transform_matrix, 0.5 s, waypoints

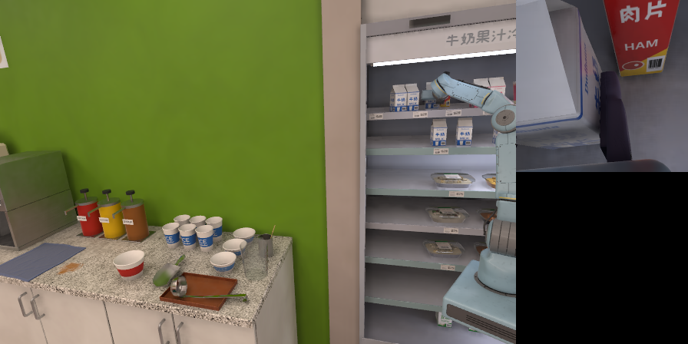R 458 -447 662, 38 -86 -35, -92 -40 0, 57. Base. Camera -117 1254 777, 73 -64 -25, -67 -74 -8
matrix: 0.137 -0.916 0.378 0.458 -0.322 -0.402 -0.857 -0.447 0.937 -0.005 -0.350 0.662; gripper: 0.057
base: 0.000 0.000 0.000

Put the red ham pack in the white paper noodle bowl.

matrix: 0.135 -0.914 0.382 0.442 -0.321 -0.405 -0.856 -0.415 0.937 -0.007 -0.349 0.664; gripper: 0.053
